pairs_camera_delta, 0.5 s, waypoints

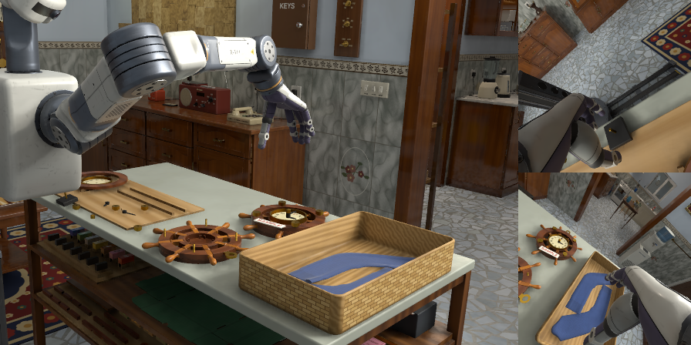R 48 -72 1272, -3 97 25, 71 -15 68, 96, tips 15 -12 123, 21 106 124, 4 106 125, -13 107 122, -28 104 102. L -652 41 1887, 10 92 38, 67 -34 65, 47, tips 15 -4 125, 15 -89 126, 7 -43 74, -10 -40 66, -21 -39 60. Base. Camera 599, 3 -97 -25

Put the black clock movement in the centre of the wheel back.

R: position x=+0 y=+0 z=+0 | L: position x=+1 y=+41 z=+10 rotation rx=+1.3 ry=+1.4 rz=-0.3 grip=-6 thumb thumb_x=+0 thumb_y=-4 thumb_z=+0 index index_x=+0 index_y=+4 index_z=+0 middle middle_x=+0 middle_y=+0 middle_z=+0 ring ring_x=+0 ring_y=+0 ring_z=+0 little little_x=+1 little_y=+0 little_z=+0
